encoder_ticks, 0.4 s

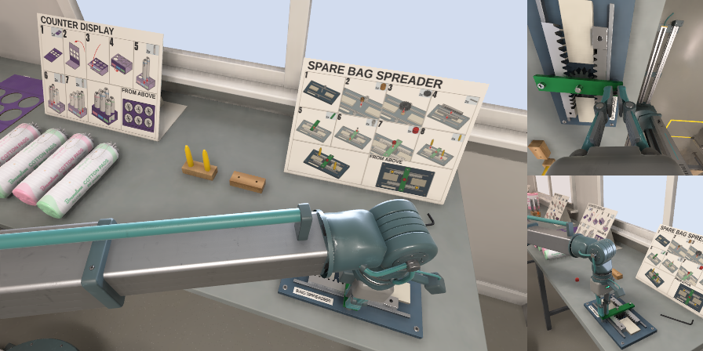R joints 66 90 226 225 0 -90 -164, 413 -835 58, 0 0 -100, -99 -13 0, 8. Torso joints 591. Base. Camera 178 -721 617, 64 18 -75, 29 -96 2
2804,3076,226,225,2047,1019,186,8,591,0,0,2048

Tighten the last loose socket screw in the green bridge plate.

2805,3076,225,225,2049,1019,827,0,591,0,0,2048
